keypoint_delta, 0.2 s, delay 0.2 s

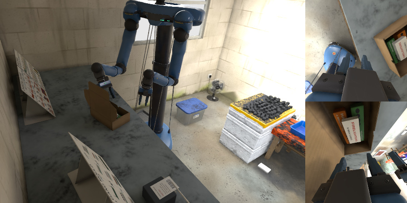R -244 728 1192, 42 83 -36, 66 0 76, 64. L -14 786 1247, -13 98 -15, -99 -14 -6, 36. Base. Camera 1739, 4 52 85, 100 -8 0

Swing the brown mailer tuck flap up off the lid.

R500462500 L500462500500501499500501499 B500500500
